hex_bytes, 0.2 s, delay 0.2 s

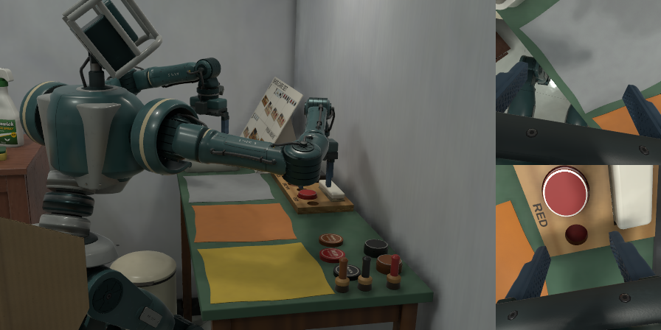R 190 506 1501, 0 100 1, 98 0 18, 69. L -116 429 1710, 0 100 0, 82 0 -57, 110. Base. Camera 584, 0 29 96, 100 -1 0

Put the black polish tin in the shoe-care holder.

60584C7F1800800800608800800800800800800000800800800
